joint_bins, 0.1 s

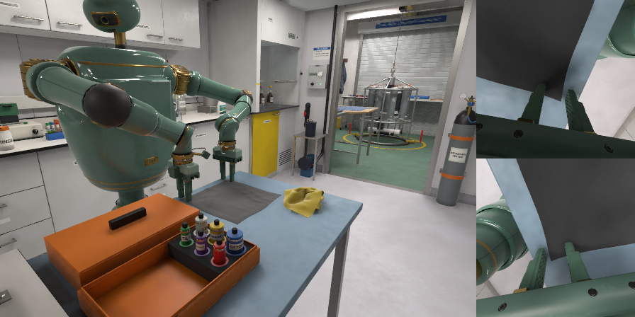R joints 88 7 -116 111 96 -81 50, 302 3 13, 0 -1 -100, 99 -15 0, 30. L joints 68 57 -96 128 88 -92 12, 318 224 14, 0 -1 -100, -100 0 0, 31. Torso joints 389. Base. Camera 906 -574 391, -53 79 -29, 83 56 0

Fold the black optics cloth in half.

128 128 128 128 128 128 128 69 127 128 128 127 127 128 128 73 128 128 128 128
